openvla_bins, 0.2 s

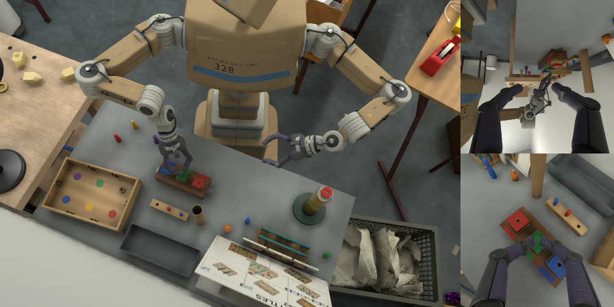R -177 63 1252, 19 79 58, -93 34 -16, 6, tips 0 -11 145, 0 12 146. L 125 -7 1206, -86 14 48, -6 93 -36, 48, tips 0 32 146, 0 -32 146. Base. Camera 2100, 2 -36 -93

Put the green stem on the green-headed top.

128 130 133 128 128 128 0 128 128 128 128 128 128 128 128 128 128 128 128 98 128 128 128 128 128 128 128 128 128
